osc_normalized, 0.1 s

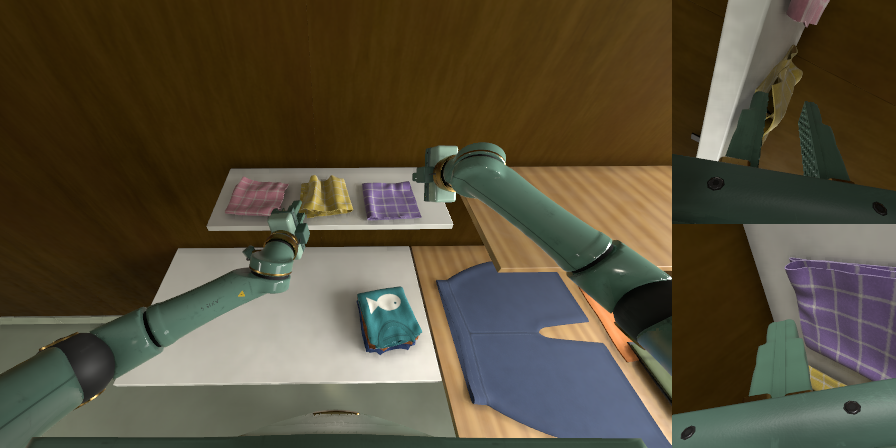R 611 -199 1254, 75 18 -64, -65 -1 -76, 0. L 561 94 1188, 97 -13 -21, 23 16 96, 26. Base. Head 0 48. Camera 92 0 1659, 67 0 -74, 0 -100 0

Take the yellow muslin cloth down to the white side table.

[0.000, 0.000, 0.000, 0.000, 0.000, 0.000, 1.00, 0.003, 0.000, -0.003, 0.000, 0.000, 0.000, 0.53, 0.000, 0.000, 0.000, 0.000, 0.000]
